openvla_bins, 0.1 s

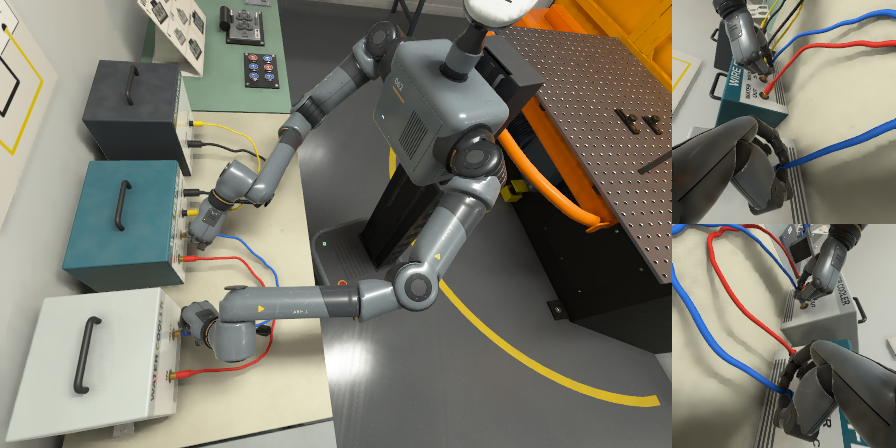R -378 35 870, -65 28 71, -20 84 -51, 0, tips 16 31 108, 24 49 108, 6 45 63, -14 43 56. L -335 257 752, -53 63 56, 52 77 -37, 0, tips 16 -35 107, 24 -52 110, 6 -45 63, -14 -43 56. Base. Camera 1719, 18 -49 -86

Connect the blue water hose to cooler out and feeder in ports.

126 128 128 128 128 128 0 128 128 128 128 128 128 128 128 128 128 128 128 126 128 127 128 128 128 0 128 128 128 128 128 128 128 128 128 128 128 128 128 128 128
